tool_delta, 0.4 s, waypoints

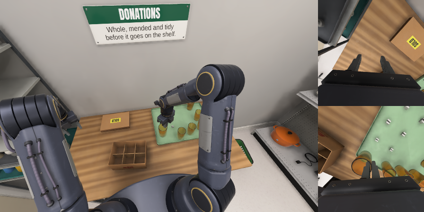R 43 645 422, -1 100 -2, 68 2 74, 5. L -505 607 364, 0 100 0, 74 0 67, 57. Base. Head -15 47. Camera 800, 0 74 68, 100 0 0

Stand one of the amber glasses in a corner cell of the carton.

R520430450500500500496 L500500500 B500500500
